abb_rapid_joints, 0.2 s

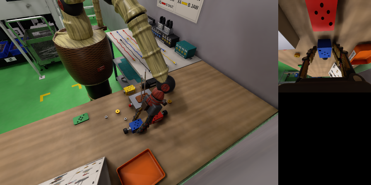R joints -3 55 28 59 -36 54 135, 698 -93 30, -13 -48 -87, 96 -28 1, 61. Torso joints 330. Base. Camera 937 -314 650, -48 46 -74, 69 72 0
MoveAbsJ [-3.1,55.2,27.8,58.8,-35.5,54.0,135.1], vmax, fine, tool0;
g_MoveTo 61.4;
Set_torso [330.3];
Set_base [0.0,0.0,0.0];

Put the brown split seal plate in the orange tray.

MoveAbsJ [-3.1,53.2,27.9,60.0,-35.2,54.5,134.6], vmax, fine, tool0;
